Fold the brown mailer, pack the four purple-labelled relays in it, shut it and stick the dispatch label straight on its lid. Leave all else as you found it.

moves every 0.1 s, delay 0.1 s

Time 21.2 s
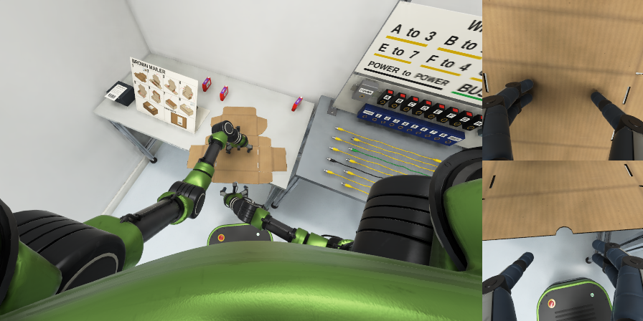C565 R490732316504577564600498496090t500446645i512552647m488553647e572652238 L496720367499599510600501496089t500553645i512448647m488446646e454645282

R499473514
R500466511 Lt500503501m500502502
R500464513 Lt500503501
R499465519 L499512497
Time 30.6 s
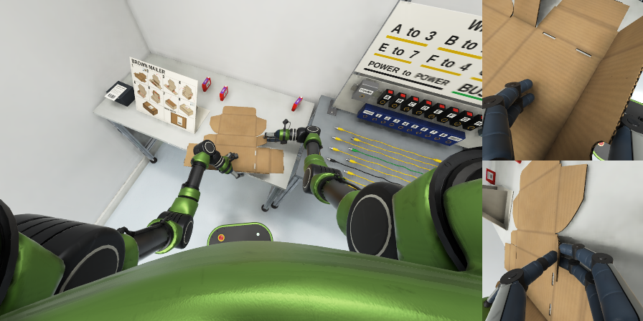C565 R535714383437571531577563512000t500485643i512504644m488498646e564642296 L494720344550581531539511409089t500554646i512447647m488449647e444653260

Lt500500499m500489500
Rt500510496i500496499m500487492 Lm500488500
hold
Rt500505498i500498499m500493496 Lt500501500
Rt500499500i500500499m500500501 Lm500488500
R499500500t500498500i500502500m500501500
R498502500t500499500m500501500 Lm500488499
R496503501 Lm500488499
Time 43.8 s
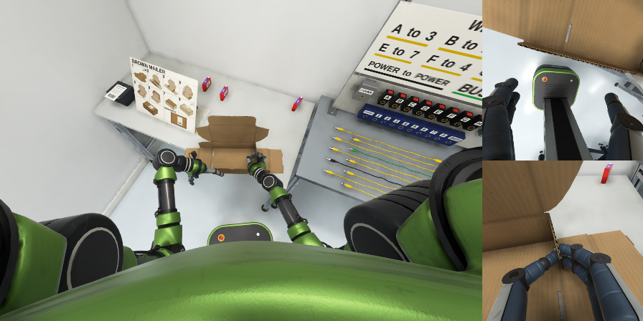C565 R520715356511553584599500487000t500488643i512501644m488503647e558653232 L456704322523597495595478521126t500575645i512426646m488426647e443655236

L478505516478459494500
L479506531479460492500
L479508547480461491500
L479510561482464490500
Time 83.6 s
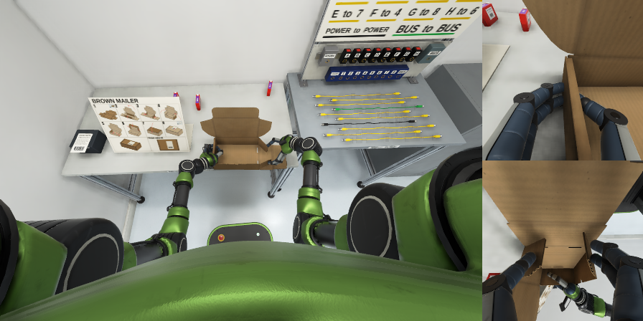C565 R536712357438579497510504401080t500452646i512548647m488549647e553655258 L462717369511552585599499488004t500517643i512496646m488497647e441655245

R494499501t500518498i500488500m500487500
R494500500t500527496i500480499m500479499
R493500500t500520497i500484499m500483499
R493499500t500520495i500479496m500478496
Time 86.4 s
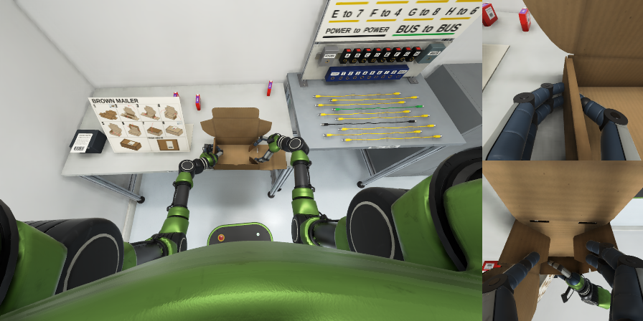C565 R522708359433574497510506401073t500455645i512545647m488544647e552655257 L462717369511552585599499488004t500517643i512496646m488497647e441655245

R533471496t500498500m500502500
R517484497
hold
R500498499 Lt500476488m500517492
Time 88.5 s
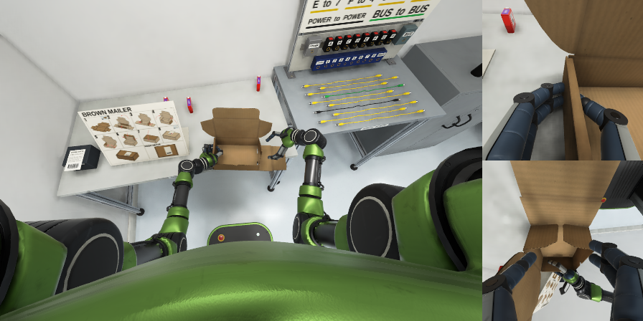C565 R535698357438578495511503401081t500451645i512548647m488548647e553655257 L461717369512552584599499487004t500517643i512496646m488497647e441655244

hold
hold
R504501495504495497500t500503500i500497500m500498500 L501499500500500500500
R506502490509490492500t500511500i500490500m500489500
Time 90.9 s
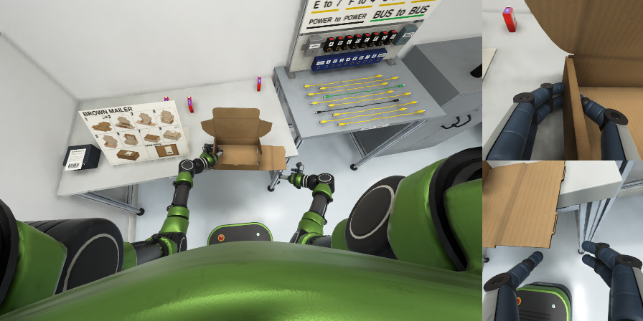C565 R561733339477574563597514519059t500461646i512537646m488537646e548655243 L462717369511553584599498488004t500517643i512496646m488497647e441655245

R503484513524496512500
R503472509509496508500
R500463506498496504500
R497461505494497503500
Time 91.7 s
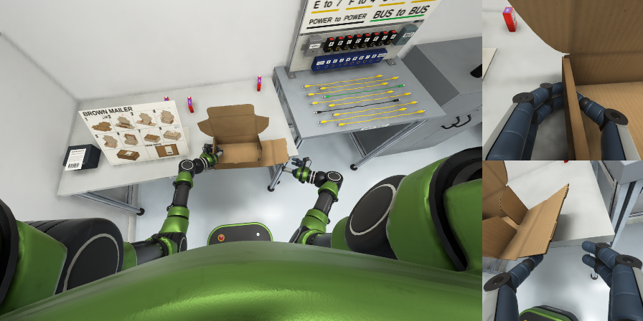C565 R560714345463558572593525528059t500462646i512537646m488537646e549655246 L462717369512553584599498488004t500517643i512495646m488498647e441655245

R477469507495498502500 Li500521488
R474472507495498502500
R471475507496499502500 L500499499i500523487m500514493
R469477508497498502500
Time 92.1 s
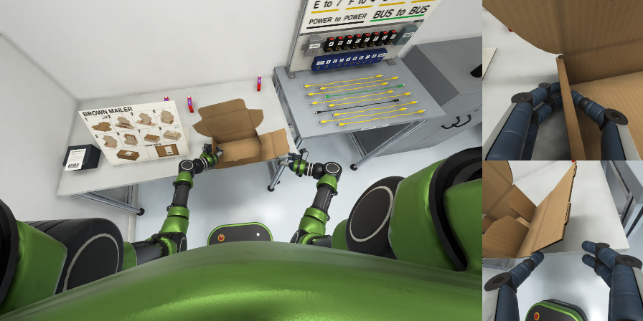C565 R552704348460562567592528529057t500464645i512537646m488537646e548655243 L462717369511553584599497488004t500517643i512492646m488499647e441655245

R466481508498498503500
R465485509498497503500t500495500
R465490511499497504500t500495500
R465493512500497504500
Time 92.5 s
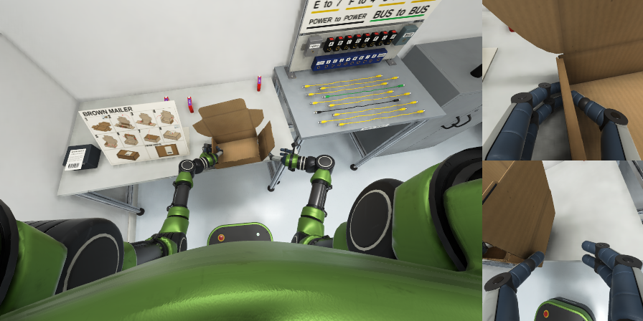C565 R541698351456563564590532530058t500462645i512537646m488537646e548655242 L462717369511553584599498489004t500517642i512492646m488498647e441655245

R464497513
R464500513500498502500
R466505514501500500500
R467512516502502498500t500491502
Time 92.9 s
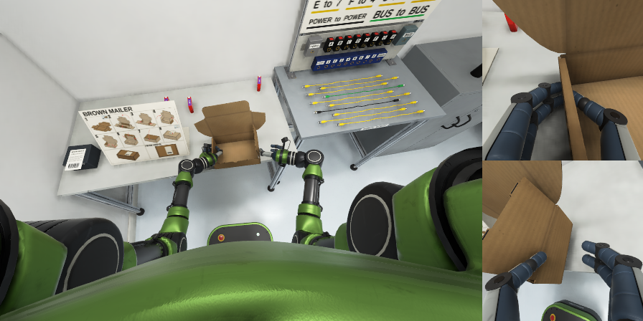C565 R529697356452562563588535533051t500470643i512537646m488537646e550655243 L461717370511553584599498489004t500515642i512492646m488496648e441655245

R470521518503505496500t500484503 Lt500481491i500523488m500524486
R475528519503507493500t500478504
R486530519504511490500t500486501 Li500520491
R494530517505513488500
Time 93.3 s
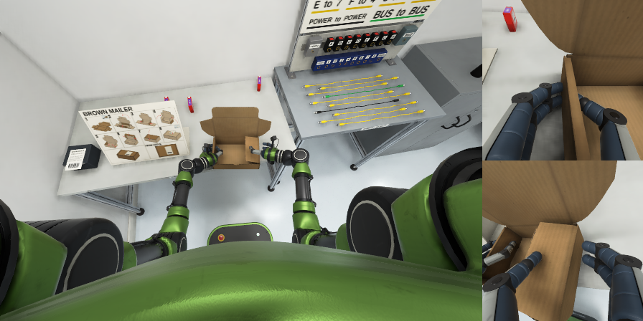C565 R520704362459562567591530529063t500457646i512537646m488537646e551655246 L462717369511553584599498488004t500515642i512494646m488495648e441655245

R498521511504510490500t500498500
R500511505t500502500 Lt500479490i500519490m500524487
R501503501501502498500t500505500
Rt500506500
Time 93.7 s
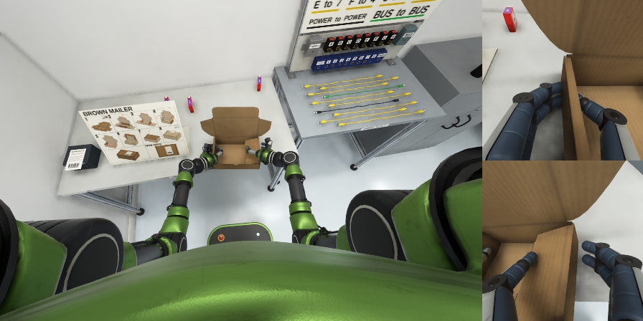C565 R519710366472563573596519520068t500452646i512537646m488537646e552655246 L462717369511553584599499488004t500515642i512494647m488495648e441655245

Rt500507500
Rt500507500
Rt500508500
hold
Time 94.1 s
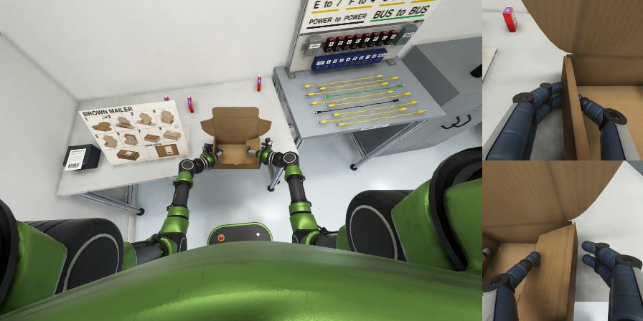C565 R520711366473563573596519520063t500457646i512537646m488537646e552655246 L462717369511553584599499488004t500516642i512494647m488495648e441655245

Rt500507499
hold
R500501500499501497500t500501499i500495500m500495500
R499504501498504491500t500499500
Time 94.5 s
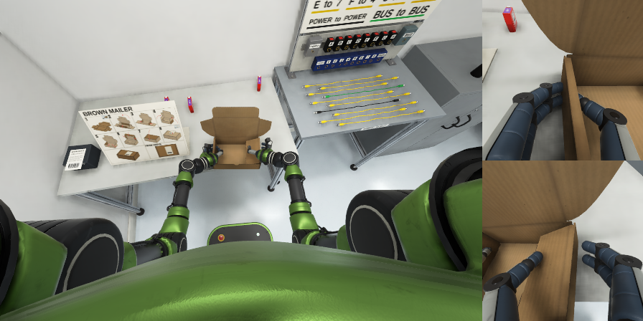C565 R520711366473563573596519519059t500461645i512537646m488537646e552655246 L462717369511553584599499488004t500516642i512494647m488495648e441655245

R499507503497506485500t500498500
R499508503497507482500i500495500m500495500
R499509504497508481500m500495500
R498508504497508481500i500496500
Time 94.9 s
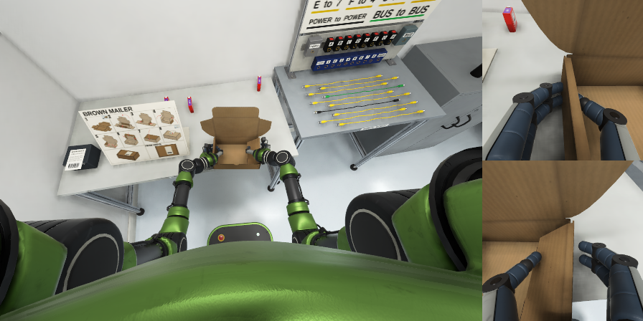C565 R520713367488569572599504513056t500459645i512531646m488532646e552655246 L462717369511553584599499488004t500516642i512494647m488495648e441655245

R498508504497508481500i500496500m500495500 Lt500478489m500523488
R499509504497508481500i500496500m500496500
R499508503497508482500i500496500m500496500
R499507503498506485500i500496500m500496500
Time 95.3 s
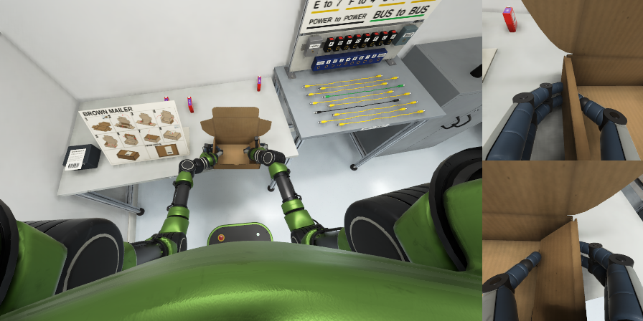C565 R520717369513572569598480503051t500458645i512526646m488526646e552655249 L462717369511553584599499488004t500516642i512494647m488495648e441655245

R499504502498504489500i500496500m500496500
Ri500496500m500496500
Ri500501500m500496500
Rm500496500
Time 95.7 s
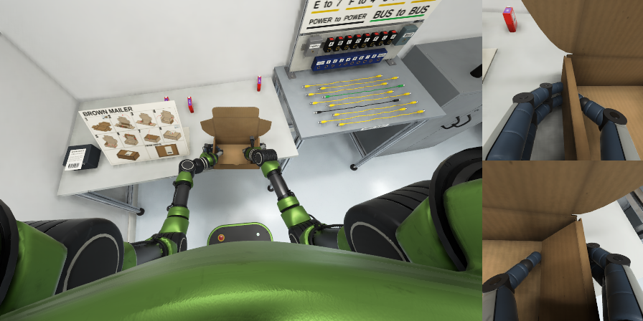C565 R520717369522571567596471500048t500458645i512524647m488522646e551655252 L462717369511553584599499488004t500516642i512494647m488495648e442655245

Rm500496500
Rm500496500
R502501500500500501500m500501500
R503501499500500504500t500511499i500493498m500493498
R504500499501500506500t500523496i500484496m500485495
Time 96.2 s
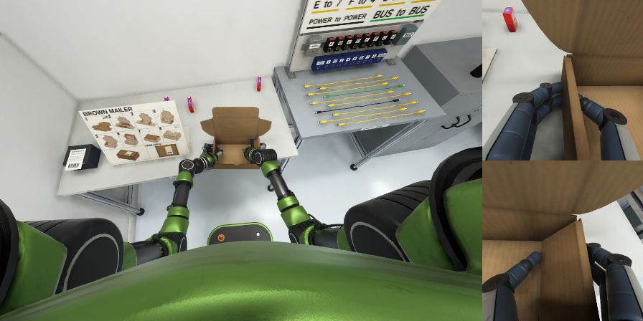C565 R520717370522571567596471500047t500458645i512525646m488519647e551655252 L462717369511553584599499488004t500516642i512494647m488495648e441655245

R504499499501500508500t500531492i500479493m500479491
R504498499501500508500t500524493i500482493m500481491
R503498499501500509500t500519494i500477492m500476490
R503498499501500508500
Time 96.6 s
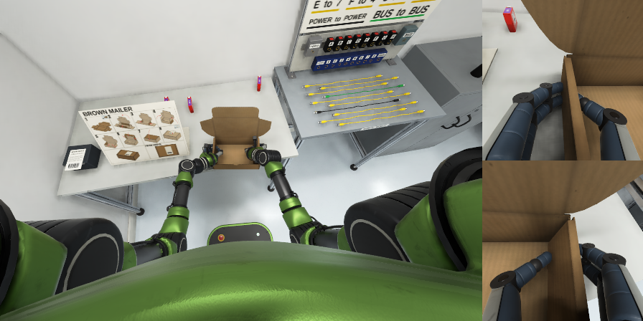C565 R521718369516572567598479499021t500476642i512516644m488512644e551655250 L462717369511553584599499488004t500516642i512494647m488495648e441655245

Rt500515496i500482495m500479493
Rt500516494i500484493m500480491
R498499499t500513495i500486494
Rt500516494i500483493m500478490
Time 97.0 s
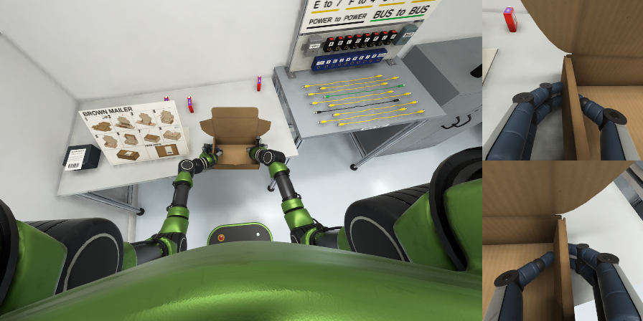C565 R522717369511573568599486499009t500482642i512508643m488506644e552655249 L461717369511553584599499488004t500515642i512494647m488495648e441655245

Rt500514495i500483493 Lt500478488i500518491m500522488
Ri500483493
Ri500483492m500479489
Rt500511496i500486494m500483492
R497501499502499502500t500506499i500490496m500487495
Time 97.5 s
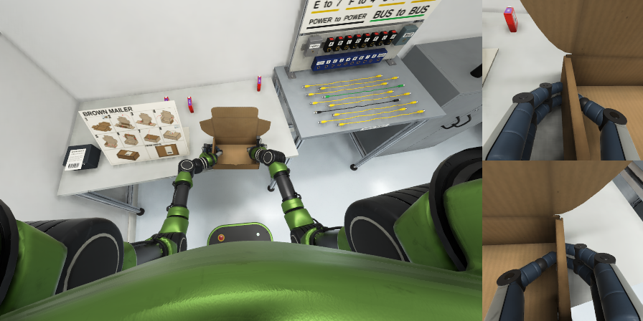C565 R522717370511573568599486499004t500484641i512506644m488504645e552655249 L461717369511553584599499488004t500515642i512493647m488495648e441655245

R498502499504499503500t500502500i500493497m500490496
R499504499506499504500t500500501i500494497m500491496
R499506499507499505500t500498501m500492497
R499507499507499505500t500498501i500495498m500493497
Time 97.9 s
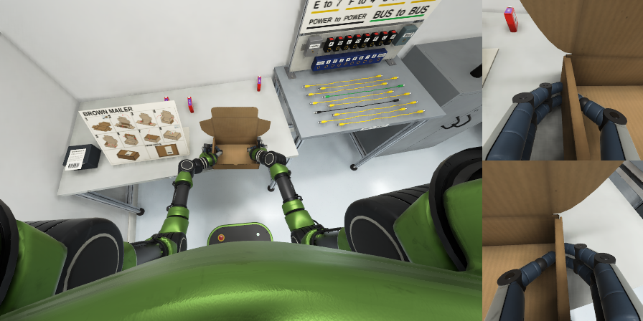C565 R522718370509570571599489499006t500483643i512507644m488504645e552655248 L461717369511553584599499488004t500515642i512493647m488494648e441655245

R499507499507499505500t500498501i500497499
R499507499506499505500t500498501
R500508499507499505500i500498500
R500510499508499505500t500500499i500499500m500495498
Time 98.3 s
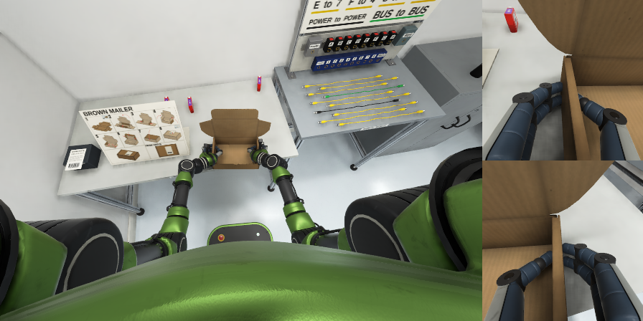C565 R522718370504565575600495499009t500480644i512507644m488505646e552655247 L461717370511553584599499488004t500515642i512493647m488494648e442655245

R500511499509499505500
R500512499
Rm500495498
Rt500502500i500497499m500493498
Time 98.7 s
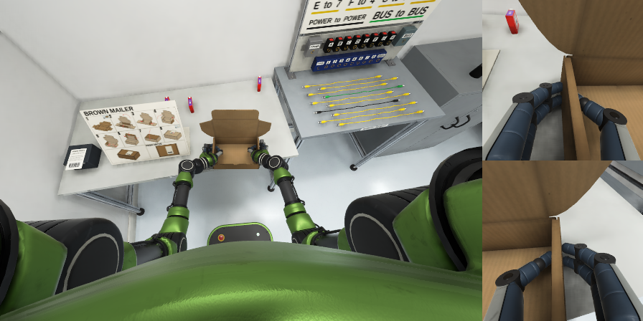C565 R523717372503562579600496500009t500481643i512507645m488505646e553655248 L462717370511552585599499488004t500515642i512493647m488495648e442655246

hold
R501501502500500500500 L501501502500500500500
hold
R500501502t500502500m500493498
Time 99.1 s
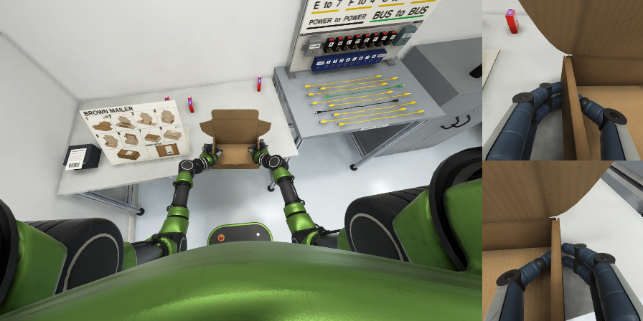C565 R523718371504564577600495499007t500481643i512506645m488504646e553655247 L462717370511552585599499488004t500515642i512493647m488495648e442655246

Ri500498500
hold
Rt500503500i500497500 L501499498
Rt500504499 L502500498503501499500
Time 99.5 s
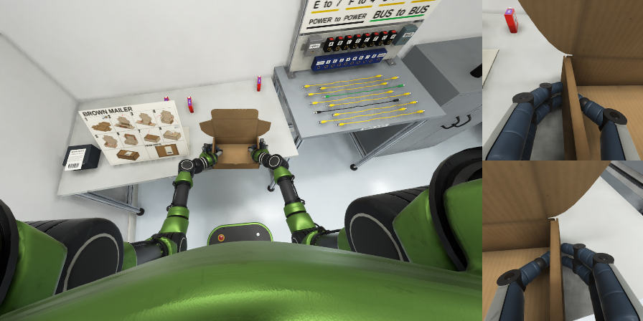C565 R523717371503563577600496499007t500481644i512505645m488504647e552655247 L461717370511552584599499488004t500515642i512493647m488495648e441655245

Rm500493497 L502501497504502499500
Ri500497499 L502502497504502499500
hold
hold
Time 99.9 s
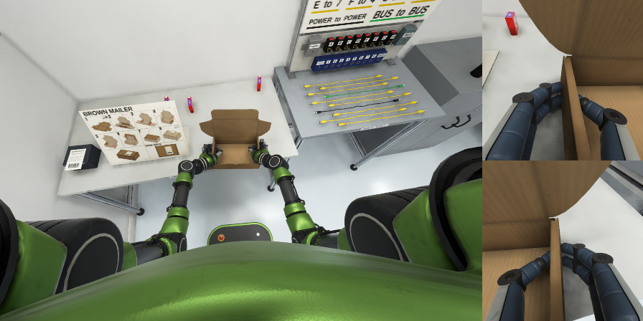C565 R523717371503563578600496499006t500482644i512505646m488504647e552655247 L461717370511550586599499488004t500515642i512493647m488495648e441655245

hold
R499502499
R497507496503499502500
R496511493505499504500
R497509493505499504500t500503499
R497505493
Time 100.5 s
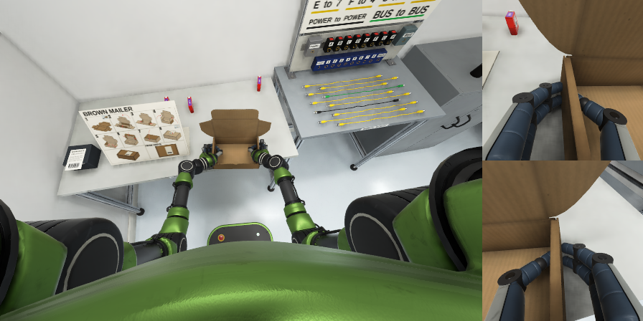C565 R522717371501562579600499499006t500482644i512506646m488505647e552655247 L461717370511550586599499488004t500515642i512493647m488495648e441655245

R497501494m500491497 Lt500477487m500522489
R497498495
L501502498
R497498497i500495498
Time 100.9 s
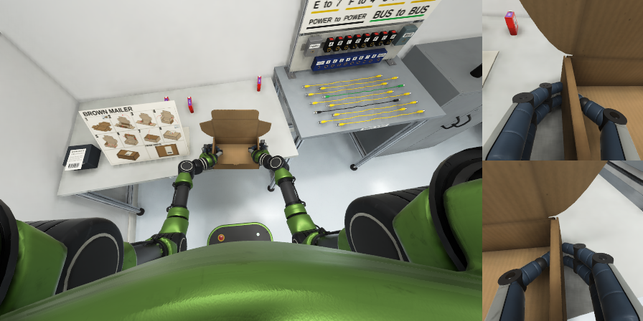C565 R523717370501562578600500499007t500483644i512506646m488506648e552655245 L461716369512550586599499487004t500515642i512493647m488495648e441655245

Rt500501500
hold
hold
hold
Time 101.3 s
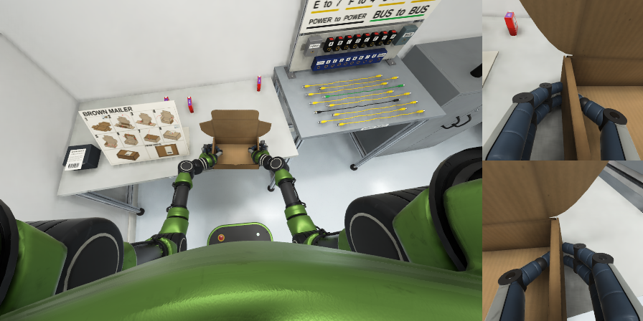C565 R522717370500561579600500500007t500483644i512507646m488506648e552655245 L461716369512550586599499487004t500515642i512493647m488495648e441655244

Ri500496498 B501497503
Rt500499500m500491496 B505487509
B511472519
B517459527
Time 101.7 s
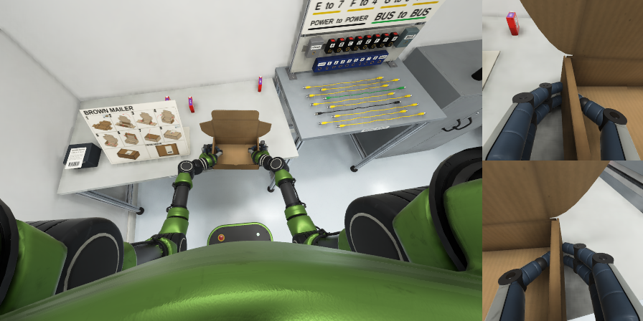C565 R523717370500560580600499500007t500482644i512506646m488506648e553655245 L462716370512550586599498487004t500515642i512493647m488494648e442655245

Rt500502499m500491496 B521449533
Rt500503499 B523444537
Rm500491496 B523444538
B521449535
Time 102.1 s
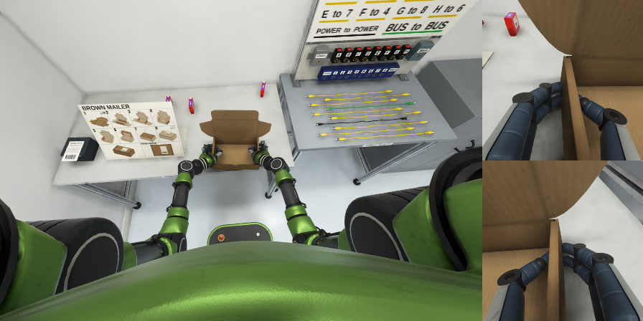C565 R522717370500560580600500500007t500482644i512506646m488505648e549655242 L461717369512551585599499487004t500515642i512493647m488494648e438655244

B517458528
Rm500490496 B512471520
L499501498503500499500 B506485511
hold
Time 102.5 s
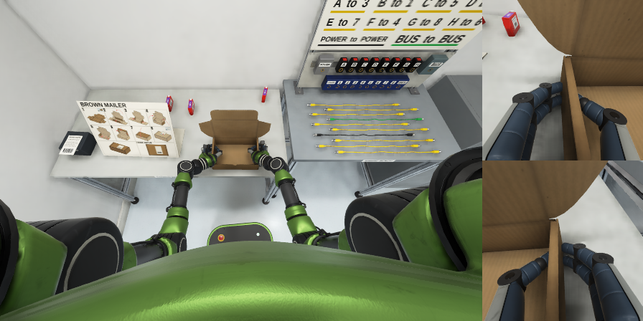C565 R521717369500561580600501500007t500482644i512506646m488505648e551655243 L460717369512551585599499487004t500515642i512493647m488494648e439655244

hold
hold
hold
hold
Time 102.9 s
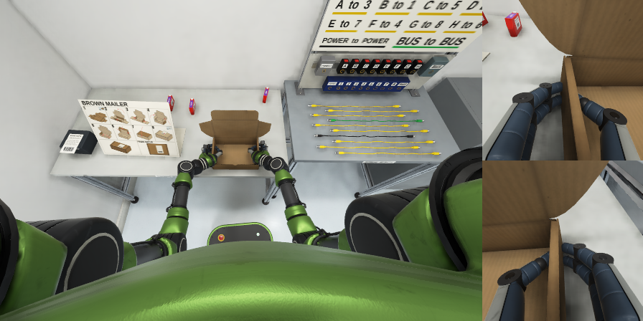C565 R523717370500560580600500500007t500482644i512506646m488505648e553655245 L462717369512550586599498487004t500515642i512493647m488494648e442655245

hold
hold
Rm500491496 Lt500479489i500517492m500519491
Rt500501500i500498500m500496499 Lt500490496i500508497m500509497
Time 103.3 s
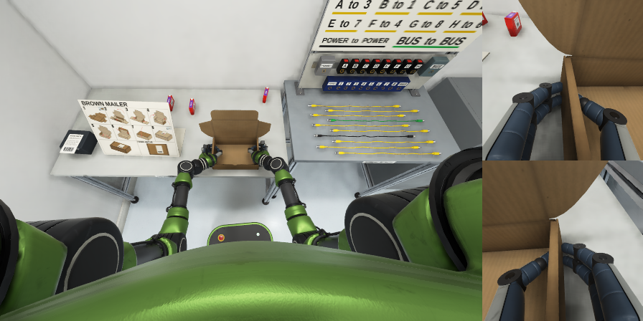C565 R522717370500560580600500500007t500482644i512506646m488505648e552655244 L461717369512551585599498487004t500515642i512493647m488494648e441655245

Rt500499500i500501500m500501500 Lt500501500i500499500m500499500
Rt500498500i500502500m500502500 Lt500502500i500498500m500499500
Rt500497500i500503500m500503500 Lt500503500i500498500m500498500
Rt500496500i500504499m500503499 Lt500504500i500497499m500497499
Rt500489501i500515500m500514499 Lt500511502i500485499m500487498
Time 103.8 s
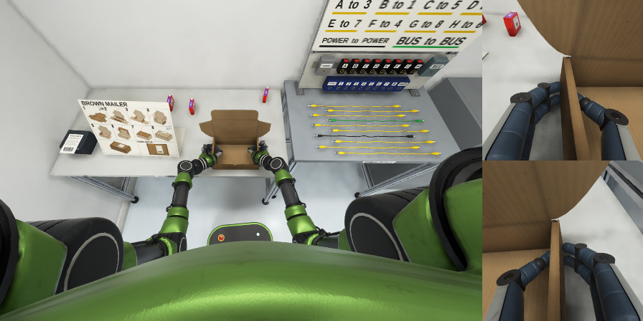C565 R522717370499560580600500500011t500480644i512508646m488508648e553655244 L461717369513551585599498486009t500517642i512490648m488491649e441655245

Rt500487501i500518500m500521498 Lt500516503i500478499m500479497
Rt500490501i500516501m500518499 Lt500512502i500483499m500481498
Rt500497501 Lt500506502i500492500m500489500
Rt500502500m500504500 Lt500499500i500499500m500497500
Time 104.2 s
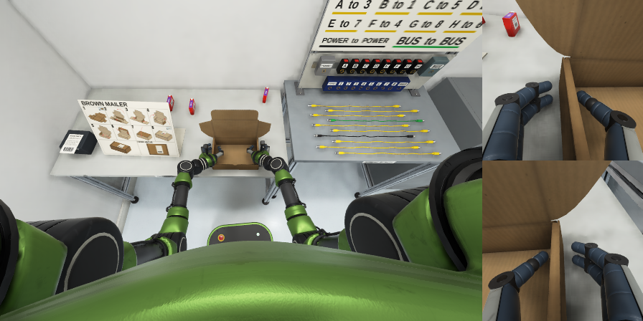C565 R522717370499560580600500501039t500468645i512524646m488524647e552655244 L461717369513550585599498486040t500531645i512473646m488475646e441655245

Rt500504500 Lt500497500
L501501498t500497500m500501500
R500494497t500501500 L501495496
R500486495 L501487494
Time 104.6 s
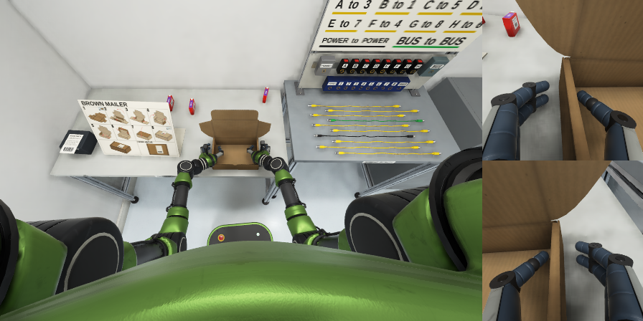C565 R522717370499560580600500501040t500471645i512527647m488528647e552655244 L461717369513550585599498486041t500530645i512472646m488471646e441655245

R500473491 L501474491
R500461488 L500460488
R500453486 L500453485
R500450486 L500450485
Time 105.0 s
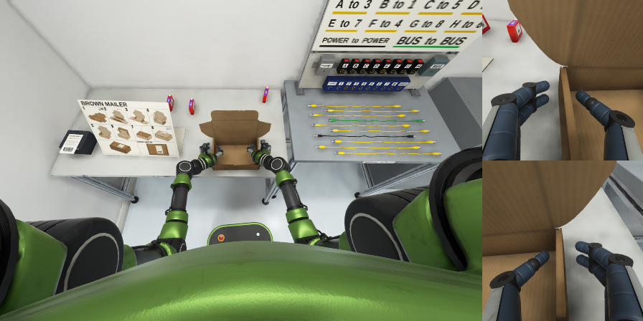C565 R522709367499559581600500500040t500471645i512528647m488528647e553654239 L462710366513549586599498486040t500529645i512472646m488472647e442655239

R500461489 L500461489
R500477494 L500478493
L500492497
hold
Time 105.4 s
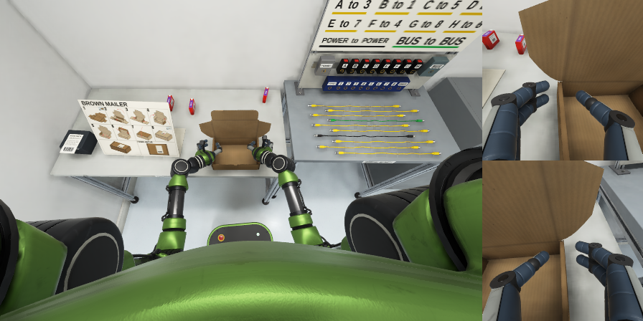C565 R522696364500559581600500500040t500471645i512528647m488528647e554654234 L462696363513549586599498487040t500529645i512472646m488472647e442655232

L500499500
hold
hold
hold
L500499499
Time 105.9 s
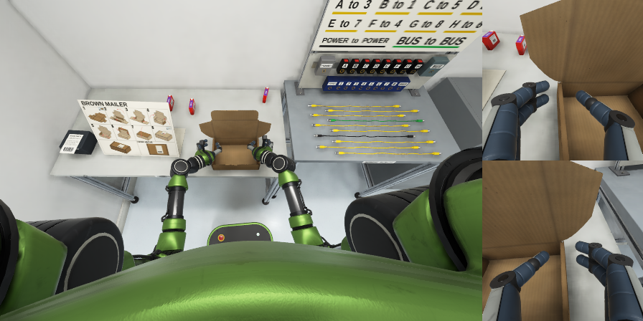C565 R522695364500559581600500500040t500471645i512528647m488528647e554654234 L462696363513549586599498487040t500529645i512472646m488472647e442654232

L500499498
hold
hold
L500499499
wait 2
R512498494498502500500t500494500i500507500m500506500 L500498490495498501500
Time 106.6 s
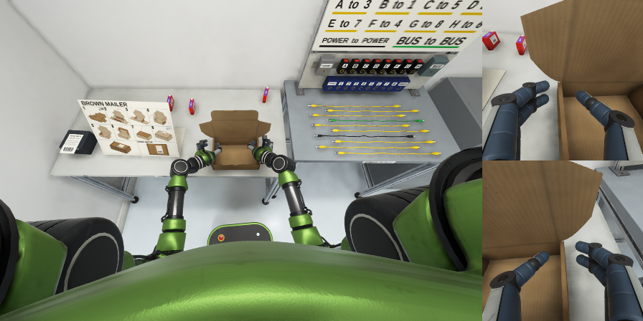C565 R522695364500559581600500500040t500471645i512528647m488528647e554654234 L462696363513549586599498487040t500529645i512472646m488472647e442654232

R525496490496505501500t500489500i500511500m500511500 L501496478490496502500
R546493488492509501500 L503493461482493503500
R560490492488512501500 L504490449477491504500
R569487504485514501500i500503500 L504488442473489504500
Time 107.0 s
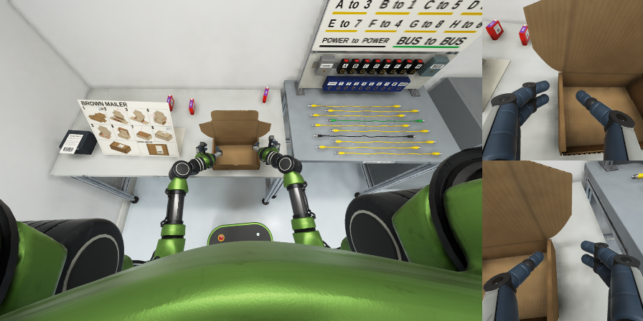C565 R532694361504564577600501494059t500461645i512537647m488537647e554653231 L462695354507560580600499492040t500529645i512472646m488472647e442654227

R572487516484514501500 L504488439472488505500
R571487527484514500500 L504489439471488505500
R570488534484514500500 L504490441472488505500
R568487538484514500500 L503491450475490504500
